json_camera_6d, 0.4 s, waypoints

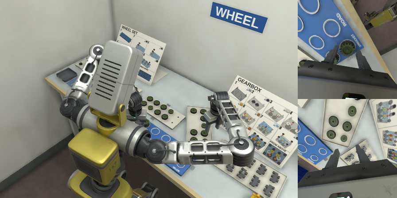R 320 149 1198, 0 73 68, 91 -28 30, 52. L -68 155 1289, 0 73 68, -100 -3 4, 56. Base. Camera 1045, 0 -73 -68
{"right": {"position": [0.320, 0.149, 1.198], "rotation": [-0.413, -0.623, 0.664, 0.911, -0.283, 0.302], "gripper": 0.052}, "left": {"position": [-0.068, 0.155, 1.289], "rotation": [-0.049, 0.683, -0.729, -0.999, -0.030, 0.038], "gripper": 0.056}, "base": [0.000, 0.000, 0.000]}

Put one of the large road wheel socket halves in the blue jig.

{"right": {"position": [0.320, 0.140, 1.212], "rotation": [-0.540, -0.576, 0.613, 0.841, -0.369, 0.395], "gripper": 0.052}, "left": {"position": [-0.067, 0.087, 1.269], "rotation": [-0.049, 0.682, -0.730, -0.999, -0.031, 0.038], "gripper": 0.056}, "base": [0.000, 0.000, 0.000]}
